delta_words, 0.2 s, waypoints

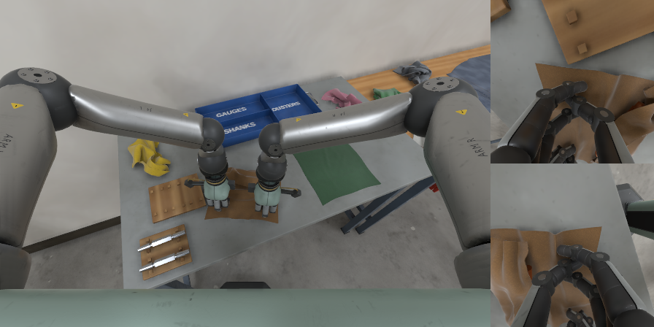R 66 659 291, 0 100 -4, -9 -4 -100, 0, tips 0 7 140, 23 -12 138, 0 16 148, -23 -13 138. L -84 658 307, 0 100 -5, 9 5 99, 0, tips 0 -3 143, 23 12 140, 0 -13 148, -23 12 140. Base. Head 0 54. Camera 678, 0 81 58, 100 0 0

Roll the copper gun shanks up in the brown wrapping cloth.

R near 1 tipaway 0t500514490i500502501m500479492r500502501 L left 1 down 1 near 2 tipaway 0t500479484i500501499m500522491r500501499 B500500500 E499500
